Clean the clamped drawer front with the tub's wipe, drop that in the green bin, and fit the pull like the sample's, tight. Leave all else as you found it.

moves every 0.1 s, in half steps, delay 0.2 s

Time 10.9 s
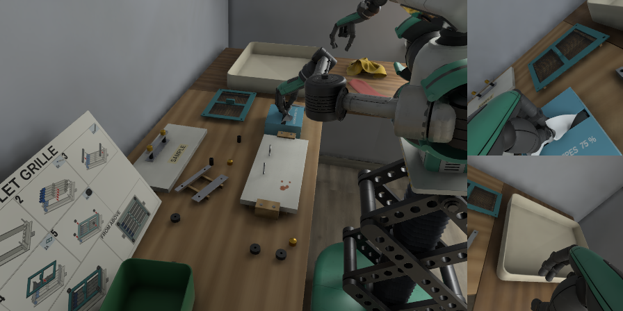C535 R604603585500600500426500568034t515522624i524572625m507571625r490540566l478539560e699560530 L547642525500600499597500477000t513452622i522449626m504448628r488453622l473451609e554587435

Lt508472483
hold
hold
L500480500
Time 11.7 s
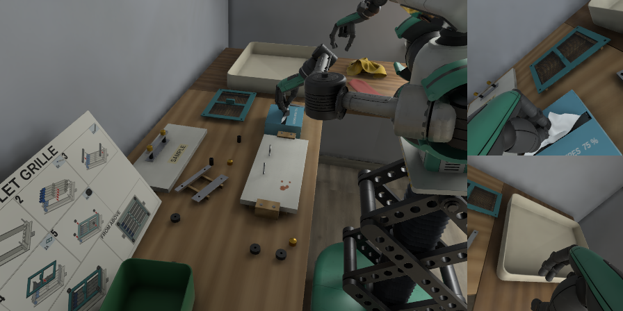C535 R604603585500600500426500568034t515522624i524572625m507571625r490540566l478539560e699560530 L547638525500600500597500477000t512449622i522451625m504447628r488453622l473451609e553585435

L505416490e490436495
L508404486e490410487
L509400483500500500500e496396486
L509396483e504394484
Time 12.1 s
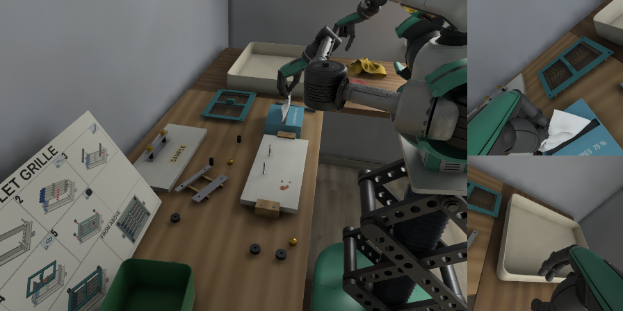C535 R604603585500600500426500568034t515522624i524572625m507571625r490540566l478539560e699560530 L547623524500600500597500477000t512449622i522451625m504447628r488453622l473451609e552577434

L509398483e511400484
L508404486e516418484
R500498500 L506416487e518428484
L505440490e519444489
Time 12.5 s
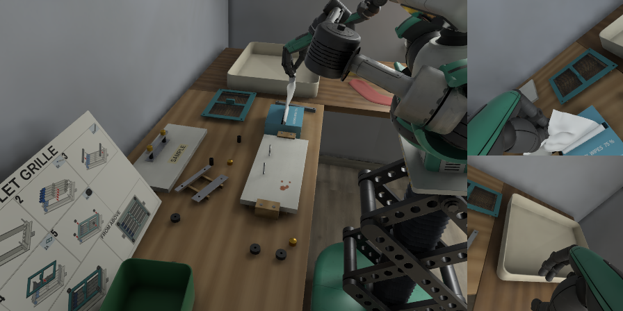C535 R604603585500600500426500568034t515522624i524572625m507571625r490540566l478539560e699560530 L549602520500600500597500477000t512449622i522451625m504447628r488453622l473451609e552555431

L503456493e518454491
L502478496e511474496
hold
hold
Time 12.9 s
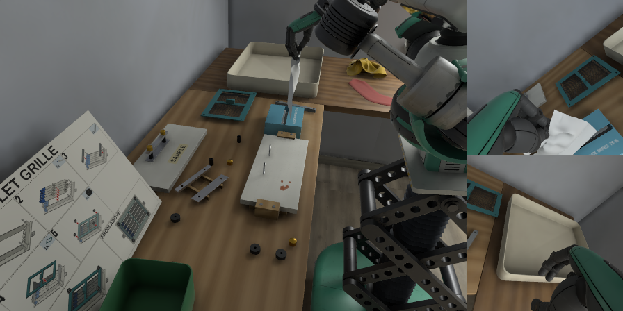C535 R604603585500600500426500568034t515522624i524572625m507571625r490540566l478539560e699560530 L550588518500600500597500477000t512449622i522451625m504447628r488453622l473451609e556542428

L498500501
hold
hold
hold
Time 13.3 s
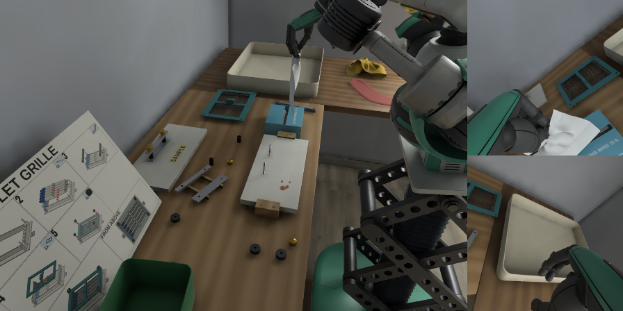C535 R604603585500600500426500568034t515522624i524572625m507571625r490540566l478539560e699560530 L550587518500600500597500477000t512449622i522451625m504447628r488453622l473451609e556541428

hold
hold
hold
hold
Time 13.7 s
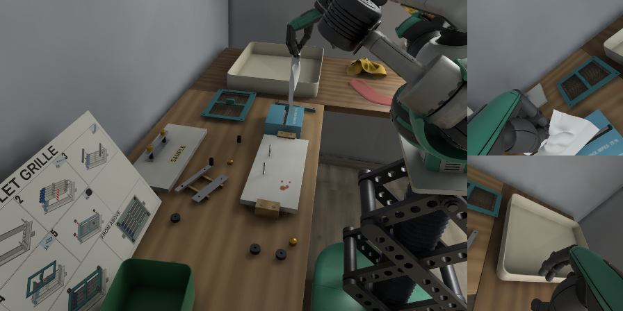C535 R604603585500600500426500568034t515522624i524572625m507571625r490540566l478539560e699560530 L550587518500600500597500477000t512449622i522451625m504447628r488453622l473451609e556541428

hold
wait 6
L500498496500498500500
L498500478500488500500
L495500456500476500500
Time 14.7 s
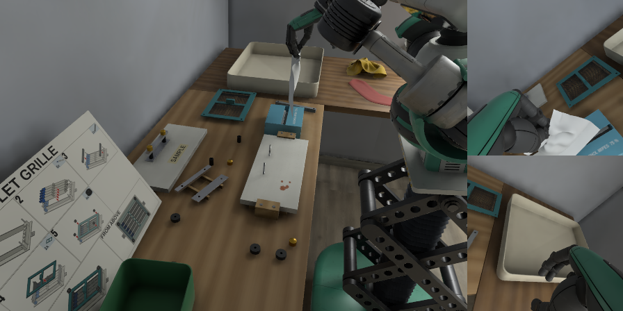C535 R604603585500600500426500568034t515522624i524572625m507571625r490540566l478539560e699560530 L550587518500600500597500477000t512449622i522451625m504447628r488453622l473451609e556541428

L494502440500468500500m502517491
L495502433500462500500
L495502433498460501500e501470471
L496502432498460501500m504516491e506464471
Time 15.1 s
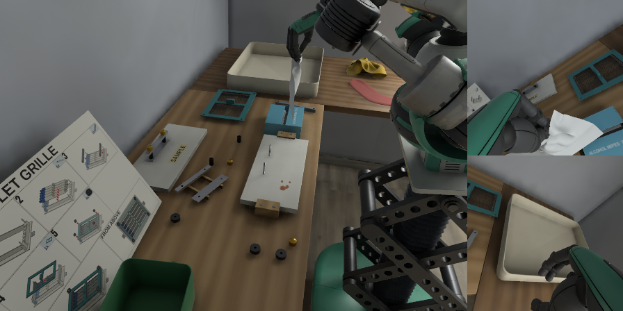C535 R604603585500600500426500568034t515522624i524572625m507571625r490540566l478539560e699560530 L549588509500600500600500495000t512449621i522451625m502448628r488453622l473451609e554540425

L496502432498460501500e497480472
L494502431499460498500e490492471
L492504432499460498500
L491504431500460500500
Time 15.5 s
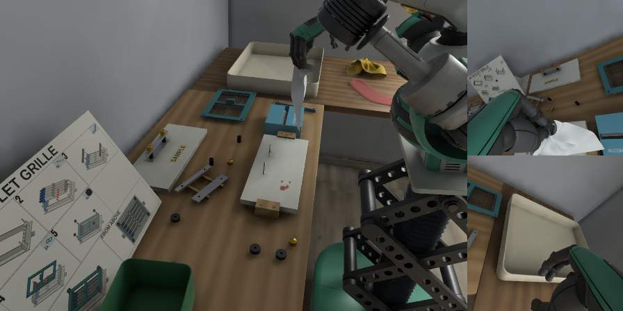C535 R605603585500600500426500568034t515522624i524572625m507571625r490540566l478539560e699560530 L548588494499600500597500524000t513448621i522452625m503448628r488453622l473451609e553535418

L493504430498464501500e494484464
L494504424497466499500e495482456
L494506413499466498500e487490443
L490512398499466498500e480500428
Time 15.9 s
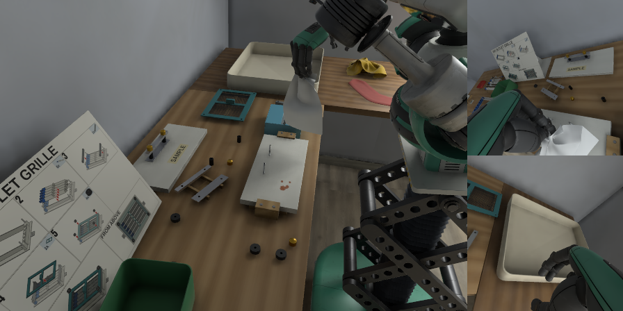C535 R604603585500600500426500568034t515522624i524572625m507571625r490540566l478539560e699560530 L546589480499600500587500549000t513448621i522452625m503448628r488453622l473451609e551534411

L488514391500466500500e482502420
L488514388500466500500e485506413
L491512389497466499500e491506412
L489514390497466499500e497510413
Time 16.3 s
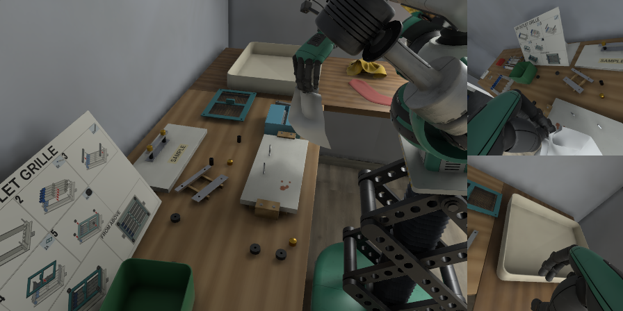C535 R604603585500600500426500567034t515522624i524572625m507571625r490540566l478539560e699560530 L544592458500600501573500569000t513448621i522452625m503448628r488453622l473451609e548532396

L490524394497464499500e498514415
L490536401500464500500
L491554419500470500500
L491572438499480498500
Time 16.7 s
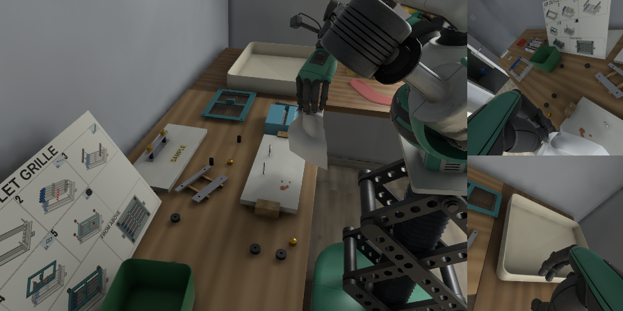C535 R604603585500600500426500568034t515522624i524572625m507571625r490540566l478539560e699560530 L542596436500600500553500585000t513448621i522452625m503448628r488453622l473451609e547535377

L492590460
L494602478
L495608491e478540513
L495604499
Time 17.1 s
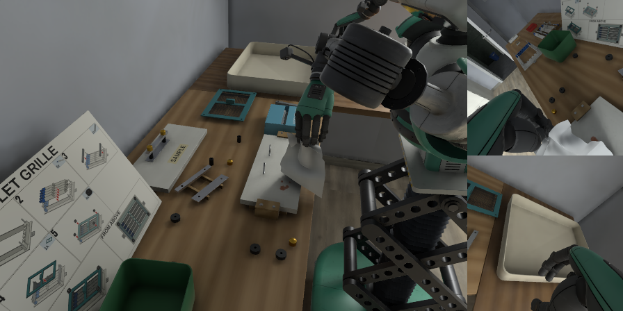C535 R604603584500600500426500568034t515522624i524572625m507571625r490540566l478539560e699560530 L541613424500600500542500591000t513448621i522453625m503448628r488453622l473451609e545542367

L496582500
L497558502e488522519
Re498502501 L498544504e484548505
L495542503e481592484
